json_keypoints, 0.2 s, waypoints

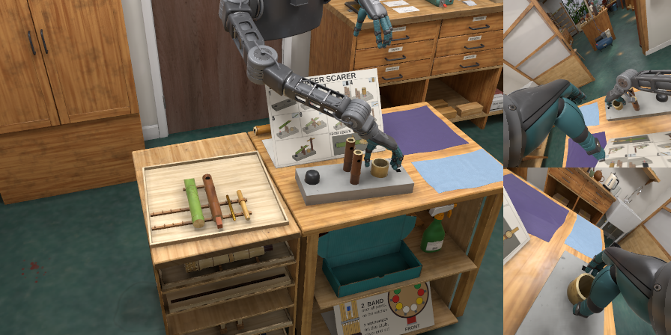R 700 -94 809, 1 -1 -100, 50 86 -1, 69, tips 15 5 125, 21 88 126, 3 89 125, -12 88 121. L 509 -24 1160, 0 0 -100, -100 0 0, 96, tips 15 12 123, 21 -106 124, 4 -106 125, -13 -107 122. Base. Camera 1637 -1176 1786, -69 43 -58, 54 84 -2
{"right": {"points": [698.8, -92.5, 929.2, 677.7, -132.5, 809.5, 722.5, -55.7, 809.0], "thumb": [15.4, 4.6, 124.6], "index": [21.5, 88.4, 125.8], "middle": [3.5, 88.6, 125.1], "ring": [-12.4, 88.2, 121.3]}, "left": {"points": [508.7, -23.7, 1279.8, 450.6, -23.8, 1159.8, 566.6, -23.7, 1159.7], "thumb": [15.1, 12.0, 123.1], "index": [21.1, -105.7, 124.2], "middle": [4.0, -106.2, 125.3], "ring": [-12.5, -106.9, 121.6]}, "base": [0.0, 0.0, 0.000]}

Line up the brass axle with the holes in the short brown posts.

{"right": {"points": [698.9, -92.8, 965.0, 678.0, -132.3, 845.2, 722.4, -56.3, 844.7], "thumb": [15.4, 5.7, 124.6], "index": [21.4, 89.2, 125.8], "middle": [3.5, 89.0, 125.1], "ring": [-12.4, 88.2, 121.2]}, "left": {"points": [508.9, -23.9, 1279.9, 450.8, -24.0, 1159.9, 566.8, -23.9, 1159.8]}, "base": [0.0, 0.2, 0.000]}
